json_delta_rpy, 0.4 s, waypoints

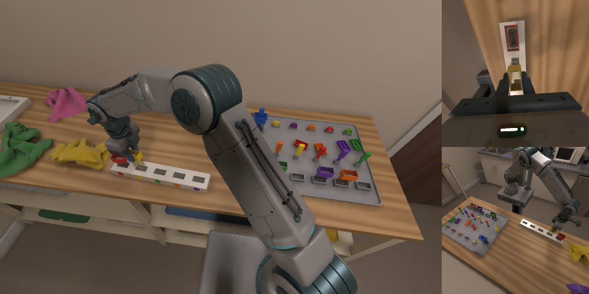R 369 526 982, -1 0 -100, 100 -7 -1, 25. Base. Camera -2 161 1573, 60 9 -79, 15 -99 0

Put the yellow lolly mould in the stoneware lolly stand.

{"arm": {"position": {"x": 0.1, "y": -1.2, "z": -20.1}, "grip": 0.00}, "base": {"forward": 0.2, "left": 0.0, "turn_left": 0.0}}
